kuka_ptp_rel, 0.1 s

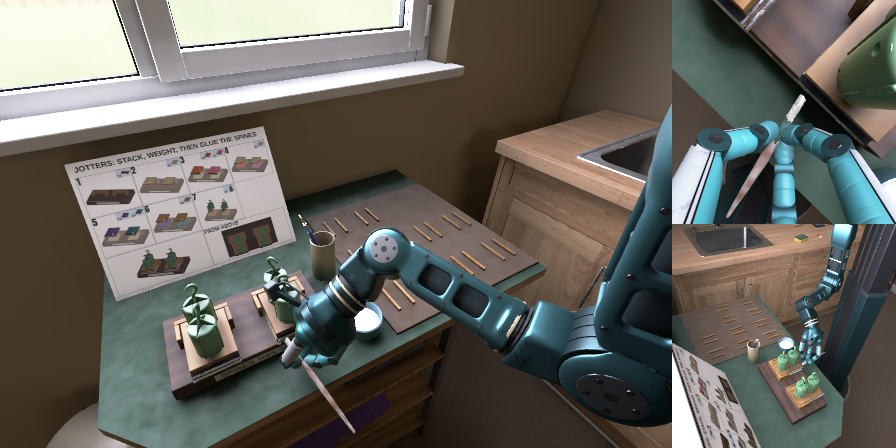R joints -43 -13 111 51 -76 90, 228 286 41, 13 34 -93, 58 -79 -21, 1, tips 0 -14 152, 4 2 152, -6 4 152. Torso joints 742. Base. Camera -103 266 551, 80 -10 -59, -14 -99 -2

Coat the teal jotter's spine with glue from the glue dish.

PTP_REL {A1 0.57, A2 0.05, A3 -0.07, A4 0.19, A5 -0.39, A6 -0.44}
GRIP(10.0)
